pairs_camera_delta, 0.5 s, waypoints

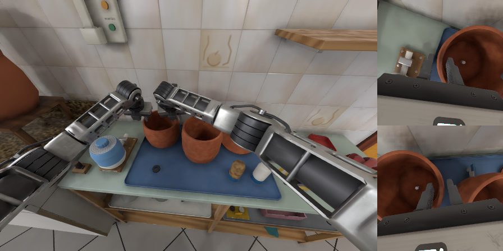R -60 -38 618, 9 34 94, 99 -12 -5, 30. L -224 -35 612, -12 37 92, 99 5 11, 29. Base. Camera 1346, 0 -74 -67

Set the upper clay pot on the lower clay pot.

R: position x=+3 y=+12 z=+34 rotation rx=+0.0 ry=-0.1 rz=+0.0 | L: position x=-4 y=+14 z=+33 rotation rx=+0.1 ry=+0.1 rz=+0.1 | base forward=+0 left=+0 turn_left=+0.0
